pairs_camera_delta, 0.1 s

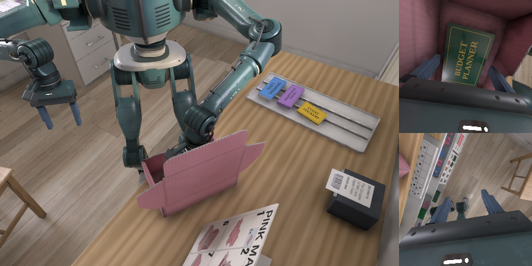R -394 -30 808, 4 80 60, -98 14 -12, 70. L -26 117 828, -13 71 69, -46 -66 59, 110. Base. Camera 744, 0 -66 -75

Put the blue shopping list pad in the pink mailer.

R: position x=+0 y=+0 z=+0 | L: position x=+5 y=-40 z=-32 rotation rx=+0.0 ry=-0.1 rz=-0.2 | base forward=+0 left=+0 turn_left=+0.0
